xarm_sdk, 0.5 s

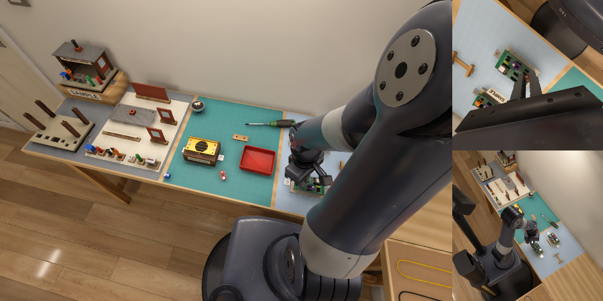R 308 -6 79, -8 -25 -96, -81 59 -9, 11. Base. Head 14 60. Camera 5 170 706, 49 12 -86, 24 -97 0
arm.set_servo_cartesian([307.8, -5.6, 78.6, -174.9, -14.6, -127.2])
arm.set_gripper_position(83)
base.move(0.0, 0.0, 0.0)
head.move(13.9, 59.7)

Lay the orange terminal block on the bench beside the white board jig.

arm.set_servo_cartesian([311.5, -23.8, 77.5, -176.4, -26.2, -98.3])
arm.set_gripper_position(3)
